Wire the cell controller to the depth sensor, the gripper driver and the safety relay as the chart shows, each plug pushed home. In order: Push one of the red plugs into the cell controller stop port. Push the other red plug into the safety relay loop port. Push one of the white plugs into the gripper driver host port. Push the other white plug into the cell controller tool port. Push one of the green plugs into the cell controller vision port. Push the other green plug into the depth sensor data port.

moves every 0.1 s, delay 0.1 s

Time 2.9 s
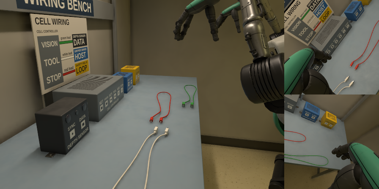C518 R609506528500600500419500558096t515488623i521606624m504606625r487607622l472604602e685517537 L547509424500600500581500442096t515512623i521394624m504394625r487393622l472396602e572529362

hold
Rm500498500
Ri498500500m500481499r500489501l500498501
Ri496500500m500456485r500458494l502476507
Ri495500500m502445462r502437467l506446496
Rm502458456r503449447l507439468
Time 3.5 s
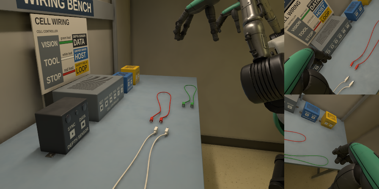C518 R609506528500600500419500558092t515488623i519606624m504584623r487591622l472598605e685517537 L547509424500600500581500442096t515512623i521394624m504394625r487393622l472396602e572529362

Ri498500500m502482469r502476456l504462454
Rr501496479l502488463
Rm500499494l500500483
Rm500500495r500501495l501500494
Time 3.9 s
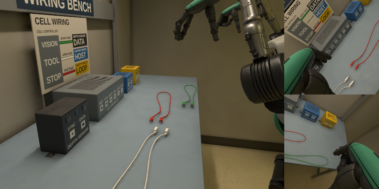C518 R609505528500600500419500558072t515488623i516605624m506544579r490539570l478539563e685517537 L547509424500600500581500442096t515512623i521394624m504394625r487393622l472396602e572529362

B502499502
B506497508
B512495517
B519492525
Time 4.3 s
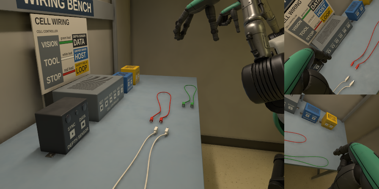C518 R606505528499600500418499557072t515488623i516605624m506544574r490540566l479539559e683517538 L547509423500600500582500443096t515512623i521394624m504394625r487393622l472396602e572529362

R498501501 L498501501 B525490533
B529488539
B533487544
B536485548
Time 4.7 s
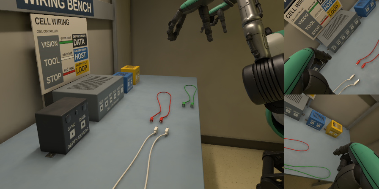C518 R589506530500600500412500548072t515488623i516605624m506544574r490540566l479539559e667517547 L540509420500600500587500452096t515512623i521394624m504394625r487393622l472396602e572530361

B538485550
B538485551
B537486550
B535486547
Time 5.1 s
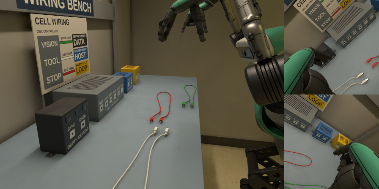C518 R565506530500600500406500535072t515488623i516605624m506544574r490540566l479539559e639517557 L532509413500600500594499465096t515512623i521394624m504394625r487393622l472396602e573530359

B532487542
B528488537
B522491530
B517493523
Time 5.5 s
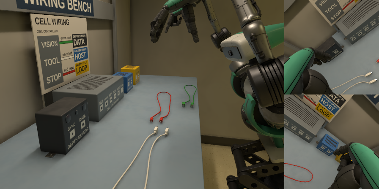C518 R547506527500600500403500524072t515488623i516605624m506544574r490540566l479539559e615517562 L527509407501600500597499475096t515512623i521394624m504394625r487393622l472396602e573529358

B510495514
hold
hold
hold
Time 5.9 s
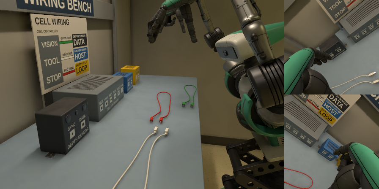C518 R539506525500600500402500520072t515488623i516605624m506544574r490540566l479539559e606517564 L525509405501600500598499480096t515512623i521394624m504394625r487393622l472396602e574530358

hold
hold
hold
hold
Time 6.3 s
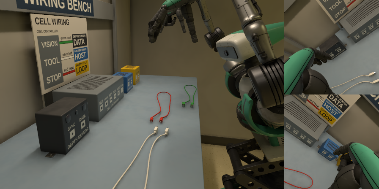C518 R540506525500600500402500520072t515488623i516605624m506544574r490540566l479539559e606517564 L525509405501600500598499480096t515512623i521394624m504394625r487393622l472396602e574530358

hold
hold
hold
R498509492499500500500t500503501i500497501
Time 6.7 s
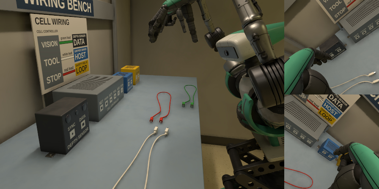C518 R540506525500600500402500520072t515488623i516605624m506544574r490540566l479539559e606517564 L526509405500600500598500480096t515512623i521394624m504394625r487393622l472396602e574529358

R496520483498500500500t500509501i500492501
R494531474497500501500t500511501i500489501
R493537468496499501500t500511501i500488500
R492541465495499501500t500509497i499487491
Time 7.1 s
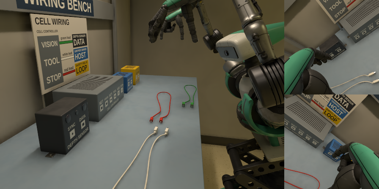C518 R538515517499600497402499520057t515498624i516595625m506544574r490540566l479539559e604519565 L526509405500600500598500480096t515512623i521394624m504394625r487393622l472396602e574529358

R492542465493499501500t500511491i500487485
R492542465492499501500t500512485i501489484e492511504
R492542465491499501500t500510485i501490490
R492542465491499502500t501511490i501490496
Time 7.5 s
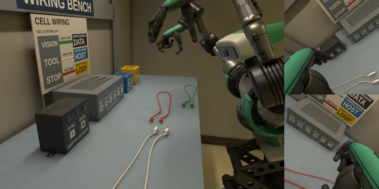C518 R534533501498599488402500518034t516512613i516578609m506544574r490540566l479539559e600524567 L526509405500600500598500480096t515512623i521394624m504394625r487393622l472396602e574530358

R491542465490499502500t501512495i501490499
R491542465490499502500t501510498i500495500
R491543465490498502500i500496500e486513498
R492543465490498502500t500497500e485513496
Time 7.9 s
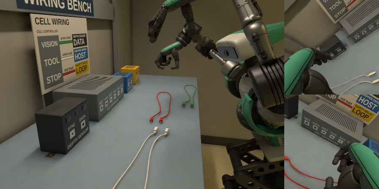C518 R531549488496597476402500517018t516524606i517568607m506544574r490540566l479539559e595530567 L526509405500600500598500480096t515512623i521394624m504394625r487393622l472396602e574530358

R492543465491499501500t500502499i501493497m500500498r500500498l500501498e483513494
R492543466492499501500t500501500i500499500m501500500r500499500l500501500e480513489
R492543466493499501500t501503500m500500501r500500501l500500501e479514488
R492541468494500502500t500502499i500498500m500500501r500500501l500500501e480512486
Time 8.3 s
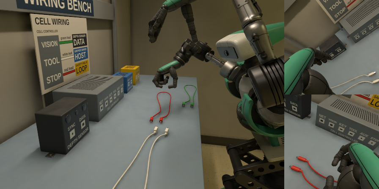C518 R527569471495593463401501515013t517526606i518565607m506544573r490540565l479539559e588535565 L526509405500600500598500480096t515512623i521394624m504394625r487393622l472396602e574530358

R493538472496500501500t501508497i502492497m500500497r500500498l500500498
R494530478t500501500i500501500m500500501r500500499l501500500
R495521484m500500501l500500501
R498511491r500500501
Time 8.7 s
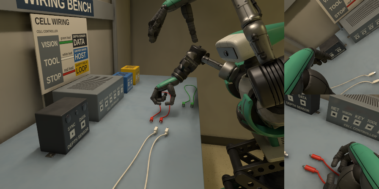C518 R524584460495591458401501514008t517530605i518563606m506543573r490540565l479539558e579540558 L526509405500600500598500480096t515512623i521394624m504394625r487393622l472396602e574530358

R500503497500500501500t500498501
hold
R500499501
hold
hold
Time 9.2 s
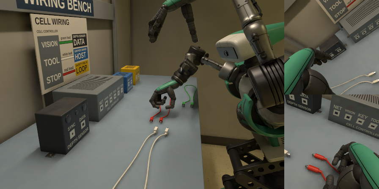C518 R524586458494591458401500514012t517528606i518566607m506543574r490540566l478539560e578541556 L526509405500600500598500480096t515512623i521394624m504394625r487393622l472396602e574530358

R498503489
R497507478
R496515474
R497520478t500503500i500498500
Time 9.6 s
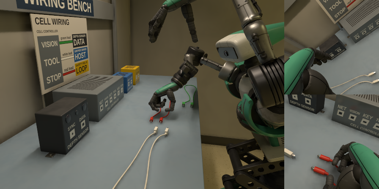C518 R523588452494591458401500514012t517528606i518566607m506543574r490540566l478539560e575541552 L526509405500600500598500480096t515512623i521394624m504394625r487393622l472396602e574530358

R498518486t500505500i500496500
R499513494
R500507499i500496501
Ri500496501
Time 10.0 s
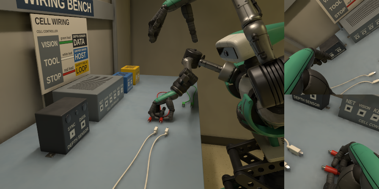C518 R522594447494591458401500514007t517532606i518563607m506543574r490540566l478539560e571544547 L526509405500600500598500480096t515512623i521394624m504394625r487393622l472396602e574530358

Rt500501500i500495500
Rt500502500i501495500
Rt500503500i500495500
Rt500501499i500497499
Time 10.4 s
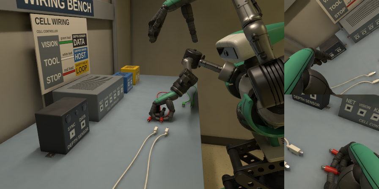C518 R522595447494591458401500514003t517533606i518559608m506543574r490540566l478539560e571544547 L526509405500600500598500480096t515512623i521394624m504394625r487393622l472396602e574530358

Rt501506497i501493496m500500497r500501498l501500498
Rt501511495i502489494r500500497
Rt501510496i502491495m500500497l501500497
Rt501506497i501494497m500500497r500500497
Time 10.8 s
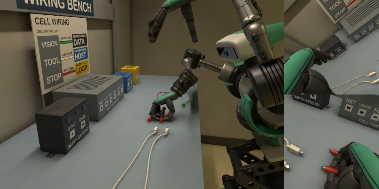C518 R522595447494591458401500514001t517534606i519557608m506543572r490540564l479539558e571544547 L526509405500600500598500480096t515512623i521394624m504394625r487393622l472396602e574530358

Rt501505498i501495498m500500497r500500497l501500497
Rm500500497r500500497
Rm500500497r500500497l500500498
Rm500500497r500501497l500500498
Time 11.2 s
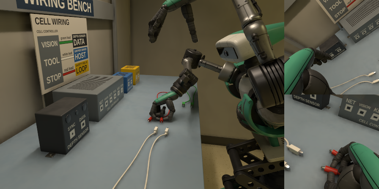C518 R522595447494591458401500514001t518534606i519557608m506544568r490540561l479539555e571544547 L526509405500600500598500480096t515512623i521394624m504394625r487393622l472396602e574530358

hold
Rm500500497r500501498l500501498
hold
R500496500t501507497i501493496m500501498r499501499
R499482501t501509496i502491495r499501499l500501499
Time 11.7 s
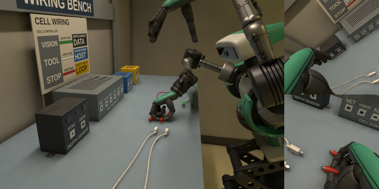C518 R522595447494591458401500514001t518534606i519557608m507544564r490541558l479540552e571544547 L526509405500600500598500480096t515512623i521394624m504394625r487393622l472396602e574530358

R498465505500502499500m500501499
R495453515499510496500r500501499l500501499e511478504
R491450526498519492500r500501499
R487459538497526488500t501510495
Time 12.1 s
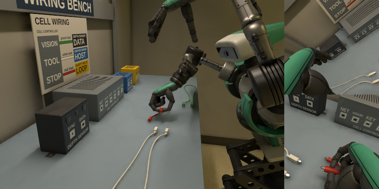C518 R521583450494591458402503520001t517534606i520556608m506545563r490542557l478541551e573539547 L526509405500600500598499480096t515512623i521394624m504394625r487393622l472396602e574529358

R485474546495531485500t502512494i501489493
R483486550493533485500t502514493i501487492r500501500
R483492551492534486500t502515492i502486491
R484498550490534487500t502517490i502484489
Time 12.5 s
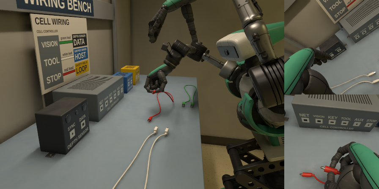C518 R515570468493588454421523557001t517535606i520556608m506545563r490543556l478542551e577534551 L526509405500600500598499480096t515512623i521394624m504394625r487393622l472396602e574529358

R485501549489534489500t503518489i503483488
R485505549487533491500t502516491i503485490e508507517
R485508549486533492500t502514493i503487492r500500499e510508519
R483512549486533494500t502512494i503488493e509512519
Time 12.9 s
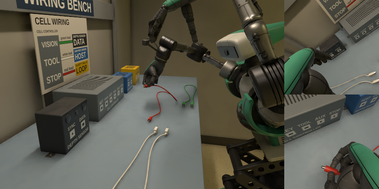C518 R508569488482582445461545580000t517535606i519556608m507545563r490543556l478542551e580537557 L526509405500600500598500480096t515512623i521394624m504394625r487393622l472396602e574529358

R481515547485533496500t501510495i502490494e508512517
R476521541485532498500t502512494i503488493e504515514
R472524534487528500500t502514492i503487492
R473523523492518501500t502516491i503485490
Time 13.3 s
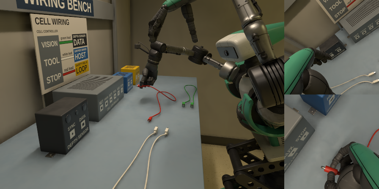C518 R498575507460570442503565576001t517535606i518556608m507545563r490543555l478542551e584542565 L526509405500600500598500480096t515512623i521394624m504394625r487393622l472396602e574530358

R478518513497509501500t502517490i504483489
R488509505t502518489i504483488
R496502501
Rt502514493i503486492
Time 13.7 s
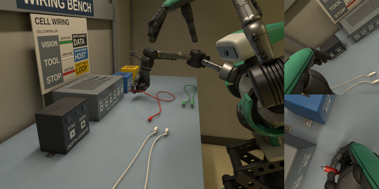C518 R489583514449566445516571569000t517535606i519556608m507545563r490543555l478542551e581547564 L525509405500600500598500480096t515512623i521394624m504394625r487393622l472396602e574529358

Rt501509496i502491495m500501499l500501499
Rt501508496
hold
Rl501500500
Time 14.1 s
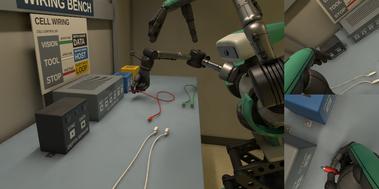C518 R489583514449566445516570569002t517535606i519556608m506546562r490543555l478542550e581547564 L526509405500600500598500480096t515512623i521394624m504394625r487393622l472396602e574529358

R501499500499500500500
R497500501499501498500
R492500502499502496500
R489500503499503495500
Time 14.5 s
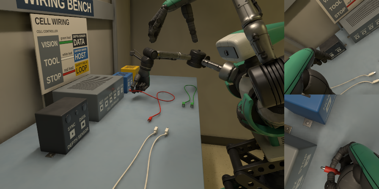C518 R488583514449566444517571569002t517535606i519556608m506546562r490543555l478542550e581547564 L526509405500600500598500480096t515512623i521394624m504394625r487393622l472396602e574529358

R488500503499503496500
R488499503500502497500
R489499503
R491499502
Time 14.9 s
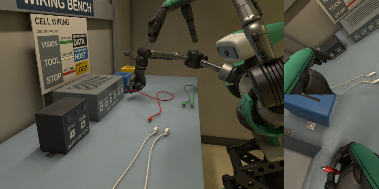C518 R484583516451568445523570567002t517535606i519556608m506546562r490543555l478542550e577547558 L526509405500600500598500480096t515512623i521394624m504394625r487393622l472396602e574529358

R493500501t501508496i501492496m500499501
R495499501
R496499501
R496499500t501509496i501491495l500499501
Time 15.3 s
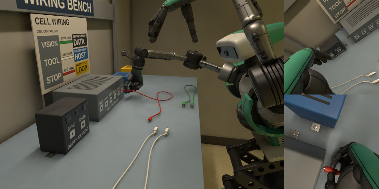C518 R480583516452569446524570567001t517535606i519556608m507545562r490543555l478542550e575547555 L526509405500600500598500480096t515512623i521394624m504394625r487393622l472396602e574529358

Rt502510495i502489494
Rt502512494i502488493
Rt503513493i502486491
Rt503515491i499484489
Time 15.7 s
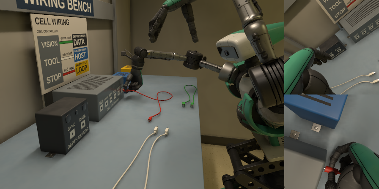C518 R480583517452569446524570567000t516535606i523557609m507545563r490543555l478541551e574547555 L526509405500600500598500479096t515512623i521394624m504394625r487393622l472396602e574530358

Rt504516490i501483488
hold
Rt504516491
Rt504517490
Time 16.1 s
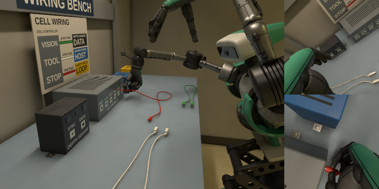C518 R479583516452569446524570567000t516535606i519557608m507545563r490543555l478541551e574547555 L526509405500600500598500480096t515512623i521394624m504394625r487393622l472396602e574529358

R499499500i504482488
R497499501
R496499501
R494498501
R493498501
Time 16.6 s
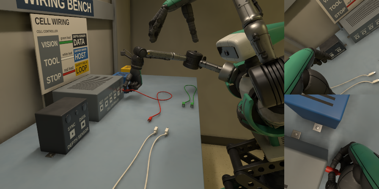C518 R479583516452569446524570567000t516536606i518557608m507545563r490543555l478541551e574547554 L526509405500600500598500480096t515512623i521394624m504394625r487393622l472396602e574529358

R492498501
R491498500
R489498500
R488498500
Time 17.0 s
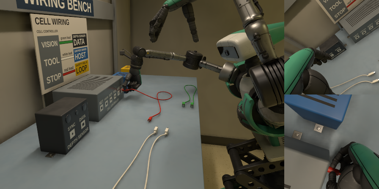C518 R478582517452569446524570567000t515536605i518557609m507545563r490543555l478541551e573547552 L526509405500600500598500479096t515512623i521394624m504394625r487393622l472396602e574529358

R491498500
hold
R493498499500500501500
hold
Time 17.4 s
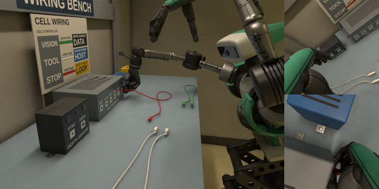C518 R477582517452569446525570567000t514537605i518558609m507545563r490543555l478541551e572547551 L526509405500600500598500479096t515512623i521394624m504394625r487393622l472396602e574529358

hold
R495498499
R498499499
R502500499
R504500499
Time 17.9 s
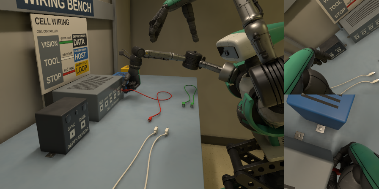C518 R477582517452569446524570567000t514537605i518558609m507545563r490543555l478541551e572547552 L526509405500600500598500480096t515512623i521394624m504394625r487393622l472396602e574529358

R504500499
R503500499t503517489
hold
hold
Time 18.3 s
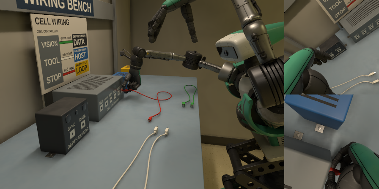C518 R477583517451568446524570567000t517536606i518557609m507545563r490543555l478541551e573547553 L525509405501600500598499480096t515512623i521394624m504394625r487393622l472396602e574529358

R501499500500500500500
hold
hold
hold
R501499500
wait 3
Rt502516490i504484489
Rt501508496i502492496
R502500500t500499500i500499500
Ri500501500
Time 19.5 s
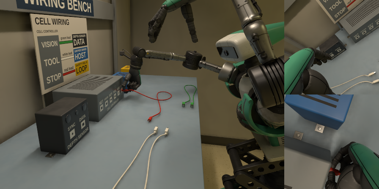C518 R477583517451568446524570567000t516535606i519557609m507545563r490543555l478541551e573547553 L526509405500600500598500480096t515512623i521394624m504394625r487393622l472396602e574529358

Rt500498500i499502500
Rt500498500i500502499
Rt500496500i500504499
Rt500492501i499509499m500499505r500498504l501499504
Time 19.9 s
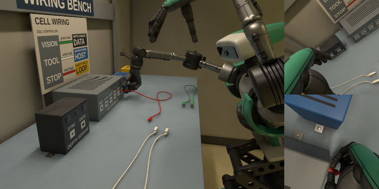C518 R478583517451569446524570567005t516533606i518559609m507545563r490543555l478541551e574547554 L526509405500600500598500480096t515512623i521394624m504394625r487393622l472396602e574529358

Rt501494501i499507499m500499506l500499503
Rt501498500i499504500m500500507r500498507l501498506
Rm500500506r500499504l500500503
Rm500500505l500500503
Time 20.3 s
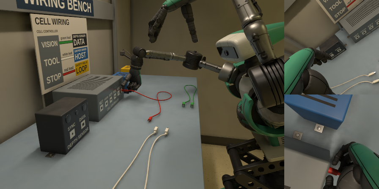C518 R478583517451568446524570567014t517527607i517567608m507544570r490541561l478540556e574547554 L526509405500600500598500480096t515512623i521394624m504394625r487393622l472396602e574529358

Ri500499500r500500502l500500502
R506491506m500500502r500500502
R514480513r500500502
R524466517501497499500r500500502l501500501
